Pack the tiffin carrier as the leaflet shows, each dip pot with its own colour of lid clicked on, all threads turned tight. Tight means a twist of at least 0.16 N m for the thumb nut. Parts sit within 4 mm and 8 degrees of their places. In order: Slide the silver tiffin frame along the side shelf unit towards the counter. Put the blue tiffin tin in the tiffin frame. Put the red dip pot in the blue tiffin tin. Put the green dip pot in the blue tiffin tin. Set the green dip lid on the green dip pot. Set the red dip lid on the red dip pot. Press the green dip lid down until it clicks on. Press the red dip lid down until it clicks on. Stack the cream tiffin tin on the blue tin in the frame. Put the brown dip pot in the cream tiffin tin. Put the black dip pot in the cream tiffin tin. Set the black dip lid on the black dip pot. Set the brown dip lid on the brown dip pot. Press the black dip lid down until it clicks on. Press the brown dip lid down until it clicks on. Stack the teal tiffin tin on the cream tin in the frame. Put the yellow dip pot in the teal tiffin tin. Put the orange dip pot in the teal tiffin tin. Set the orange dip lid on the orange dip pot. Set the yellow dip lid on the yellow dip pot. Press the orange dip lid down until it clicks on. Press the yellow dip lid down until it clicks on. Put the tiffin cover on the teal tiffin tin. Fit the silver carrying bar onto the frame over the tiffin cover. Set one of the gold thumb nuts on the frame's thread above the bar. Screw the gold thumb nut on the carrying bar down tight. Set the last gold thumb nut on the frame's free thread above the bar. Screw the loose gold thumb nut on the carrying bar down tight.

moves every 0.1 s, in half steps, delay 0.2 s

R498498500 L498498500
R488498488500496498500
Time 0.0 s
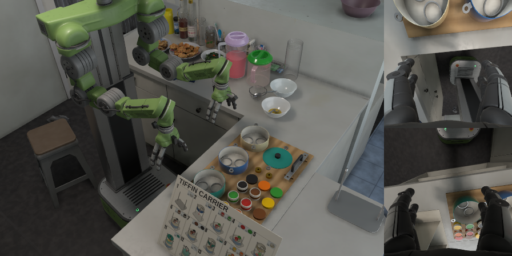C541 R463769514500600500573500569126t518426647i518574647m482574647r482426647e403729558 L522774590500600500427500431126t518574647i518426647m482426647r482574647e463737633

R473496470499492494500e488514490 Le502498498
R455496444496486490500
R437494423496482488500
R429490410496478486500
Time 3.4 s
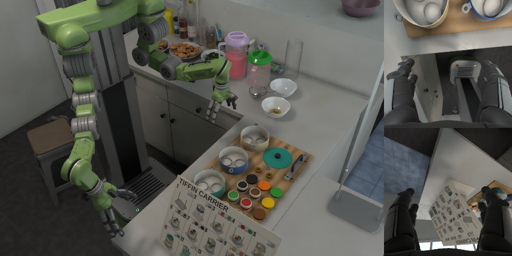C541 R422765443540592497528491595126t518426647i518574647m482574647r482426647e383730518 L521774589500600500427500431126t518574647i518426647m482426647r482574647e463737633

R402528570519556546500e494520550 Le502498498
R402528570515558544500e493508556 Le502500500
R400530571512558535500
R400528569508556525500
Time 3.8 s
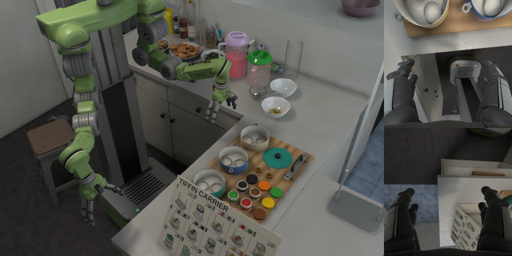C541 R403771456516599497561492579126t518426647i518574647m482574647r482426647e381734527 L521774590500600500427500431126t518574647i518426647m482426647r482574647e463737633

R409528563506550513500
R423520551503542506500
R447514535503528504500
R469508521502516502500
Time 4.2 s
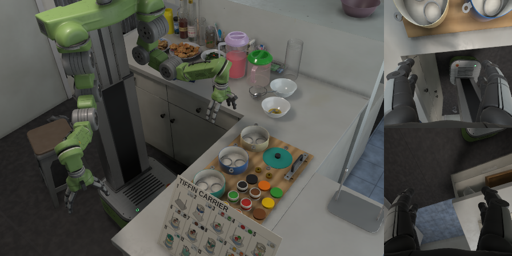C541 R384776468501600499587500550126t518426647i518574647m482574647r482426647e377738541 L521774590500600500427500431126t518574647i518426647m482426647r482574647e463737633

R487504510502508502500
hold
hold
R498498502
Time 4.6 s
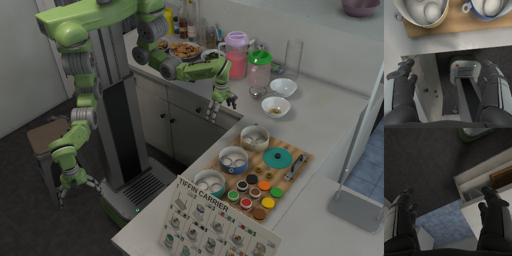C541 R378778472500600500592500540126t518426647i518574647m482574647r482426647e374740545 L521774589500600500427500431126t518574647i518426647m482426647r482574647e463737633

hold
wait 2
R498498500
hold
hold
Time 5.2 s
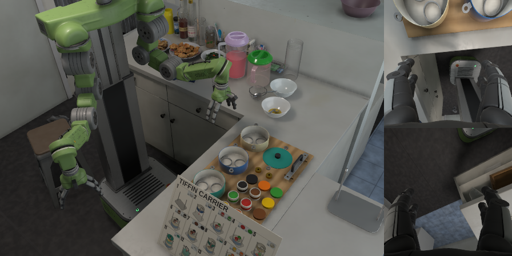C541 R378778472500600500592500540126t518426647i518574647m482574647r482426647e374740545 L521774589500600500427500431126t518574647i518426647m482426647r482574647e463737633

hold
B499499502
B497497510
B495494521
B492491532
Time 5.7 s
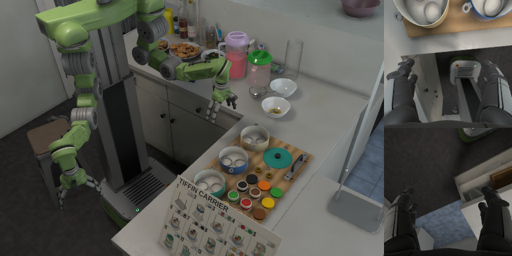C541 R379778472500600500591500541126t518426647i518574647m482574647r482426647e374740545 L521774591500600500428500431126t518574647i518426647m482426647r482574647e462737634

B489488542
R496500503 B486484552
B484481561
B482479569
